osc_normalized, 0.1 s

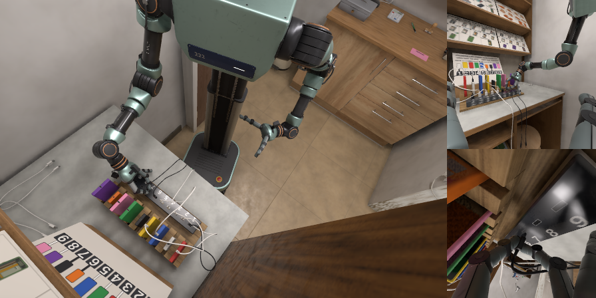R 518 -151 931, 22 63 -74, -89 -18 -42, 48, tips 0 -12 146, 12 104 128, -12 4 143. L 165 170 1047, 56 -80 20, -81 -58 -5, 126, tips 0 96 132, 12 -103 128, -12 -103 128. Base. Camera 666 128 1848, -44 -3 -90, -32 94 12

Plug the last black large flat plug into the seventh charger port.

[0.000, -0.002, -0.006, 0.000, 0.000, 0.000, 0.47, 0.000, 0.000, 0.000, 0.000, 0.000, 0.000, 0.000, 0.000, 0.000, 0.002, -0.001, 0.000, 0.000, 0.000, 0.000, -1.00, 0.000, 0.000, 0.000, 0.000, 0.000, 0.000, 0.000, 0.000, 0.000, 0.000, 0.000, 0.000]
